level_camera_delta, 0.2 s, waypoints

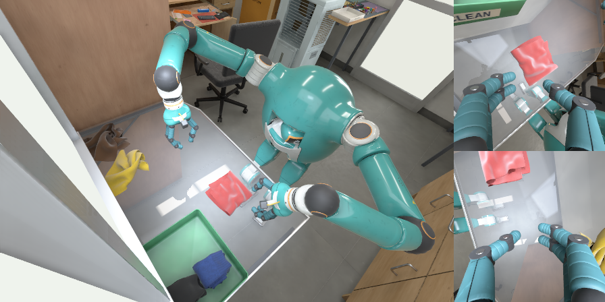R -79 603 510, 21 97 -16, -84 9 -53, 28, tips 0 -23 146, 12 22 147, -12 22 147. L 170 614 304, -40 83 39, -17 -48 86, 44, tips 0 31 146, 12 -30 146, -12 -30 146. Base. Camera 1574, 9 78 62, 99 -12 0

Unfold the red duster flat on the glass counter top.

R524509484503503504501t500500500i500500500m500500500 L505493500499513510501t500500500i500500500m500500500 B500500500
